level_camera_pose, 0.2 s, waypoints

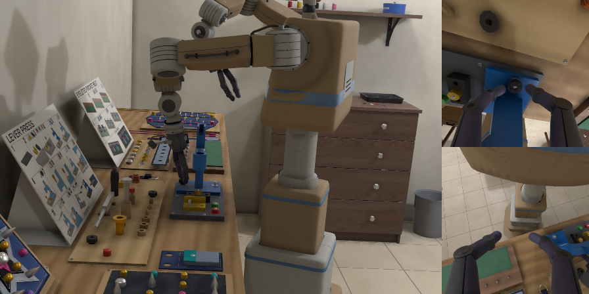R 61 282 1849, 49 86 -15, -32 1 -95, 47, tips 0 -33 146, 0 32 146. L -90 514 1652, 20 98 6, -32 0 95, 34, tips 0 25 146, 0 -25 147. Base. Camera 562, 1 24 97, 100 -5 0
R515571712549586485468501405047t500500500i500500500 L478629663520598506468500595034t500500500i500500500 B500500500

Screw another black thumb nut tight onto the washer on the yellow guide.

R515571712549586485468501405048 L476624662517598506464501593034i500499500
